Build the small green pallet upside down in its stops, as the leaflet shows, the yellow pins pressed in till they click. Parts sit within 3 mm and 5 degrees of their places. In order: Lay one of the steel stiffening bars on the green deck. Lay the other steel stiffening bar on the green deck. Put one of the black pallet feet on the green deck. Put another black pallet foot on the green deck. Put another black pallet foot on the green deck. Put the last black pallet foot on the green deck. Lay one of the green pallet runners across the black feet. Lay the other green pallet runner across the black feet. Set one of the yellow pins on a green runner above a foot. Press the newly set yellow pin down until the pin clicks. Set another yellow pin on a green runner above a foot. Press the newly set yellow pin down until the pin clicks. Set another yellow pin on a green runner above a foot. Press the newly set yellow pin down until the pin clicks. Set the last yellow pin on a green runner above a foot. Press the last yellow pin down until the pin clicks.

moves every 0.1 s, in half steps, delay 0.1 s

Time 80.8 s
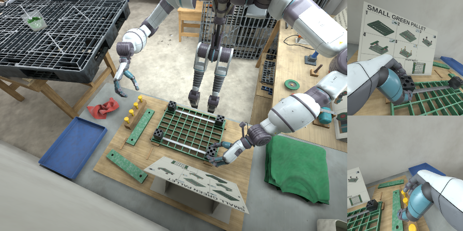C558 R427686409546571446423501436060t522518653i530598655m506598655e445678564 L543718322430565529538499593040t524473653i530412655m506413654e670616375

L499500503t496484497i499515497
L499490503
L500480500
L499472498
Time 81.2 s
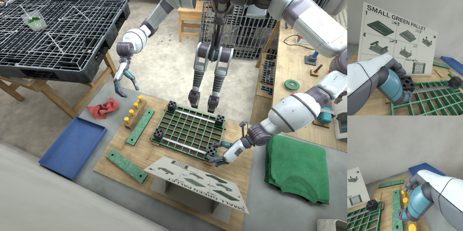C558 R427686408546571447423501436060t522518653i530598655m506598655e445678564 L543717322431566529538499593041t522474653i530413655m506413654e671616375

L499480498
L500494500t503482497i500512497
hold
hold
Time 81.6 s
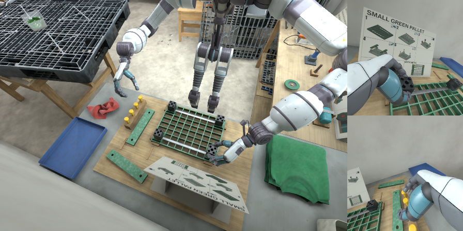C558 R427686408546571446423501436060t522518653i530598655m506598655e445678564 L543714322431566529538499593041t520475653i530414655m506413654e672613375

L498500501501496502500
L499500503501494502500
L503504503500494500500
L502502499500496500500
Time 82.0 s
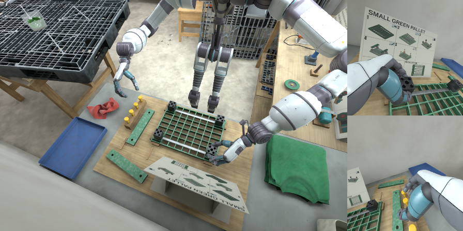C558 R427686408546571446423501436060t521518653i530598655m506598655e445678564 L542714322429565527535499594041t520475653i530414655m506413654e674617377

L500508500
L497510499
L498512501
L501512502
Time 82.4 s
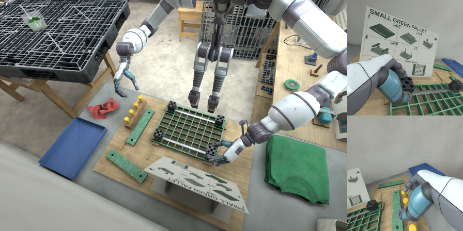C558 R427686408546571446423501436060t522518653i530598655m506598655e445678564 L542716322429565527534499594041t520475653i530414655m506413654e675622379

L503512501t504482497
L502514499
L500512500
L498512501
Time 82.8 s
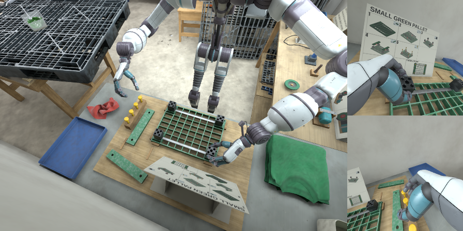C558 R427685408546571446423501436060t522518653i530598655m506598655e445678564 L543718322429565526534499594041t521475653i530414655m506413654e674623379

L501510502
hold
hold
hold
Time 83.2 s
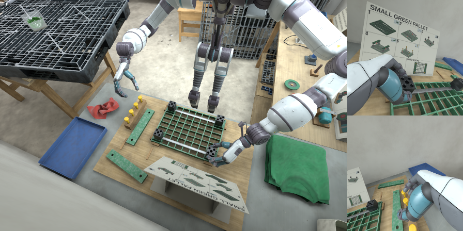C558 R427686408546571446423501436060t522518653i530598655m506598655e445678564 L543719322429565526534499594041t521474653i530414655m506413654e674623379

hold
Rt500497501i499505501m500494498
Rt499487501i496515501m501474485
Rt500477500i494521500m502460461
Rt500474498i493525497m502467450
Rt500481497m502483461
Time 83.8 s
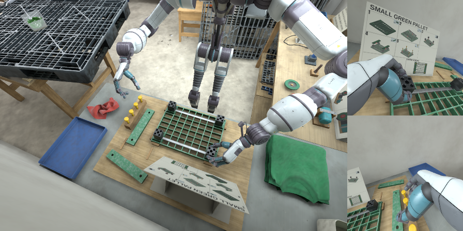C558 R427686408546571446423501436066t521505655i526613656m506570636e445678564 L543719322429565526534499594041t521474653i530414655m506413654e674623379

Rt500491498m501496478
Rm500499490
hold
R499500498t500506501i499498500 Lt502487498i500510498m500504499
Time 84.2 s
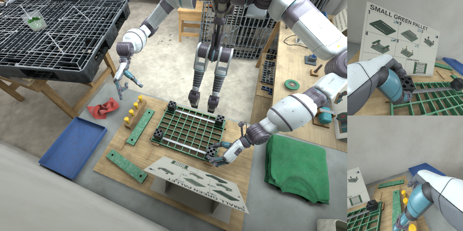C558 R427686408546571446423501436085t521486652i522629653m508554595e445678564 L543719322429565526534499594041t521474653i530414655m506413654e674623379

R498494490t500509501i499495501 Lt501495500i500503500m500501500
R497490477501498502500t500511501i500493502 Lt500501500i500499500m500499500
R494488453501496502500t500510500i500491501
R492488430503494501500t500511500i500490501 Lt500501500i500499500m500499500
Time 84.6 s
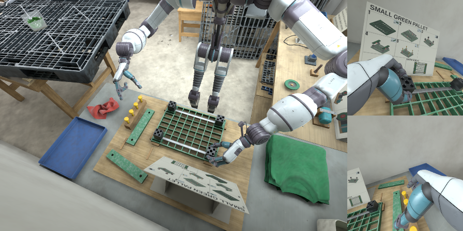C558 R427685406546571447424500435074t521496653i521625654m508554593e443678562 L543719322429565526534499594043t521476654i530413655m506412655e674623379

R489494408503492501500t500511500i500490500 Li500499500
R488504395501492502500t500506500i500490500 L499500498t501503500i500497500m500497500
R487512391501492502500t500506500i500490500 L499494498t501506500i500492500m500493500
R489518390501494502500t500506500i500498500m500500499 L500484500t501507500i500491500m500491500
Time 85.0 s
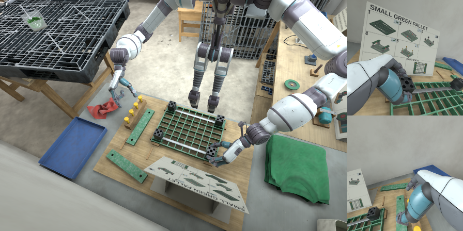C558 R425684388548572450427501431054t521508653i521611655m508554593e434678543 L543719322429565526534499594046t521477653i530411655m506410655e674624379

R489522390501494502500t500501500i500501500m501500500 L501468502t500504500
R489528390501492502500t500501500i500498500 L503454501500498500500t500501500
R487532391501492504500t500503500i500495500m500500499 L506434500500496500500t500499500
R487538393501494504500t500511500i501488500m500500496 L512424504500494500500
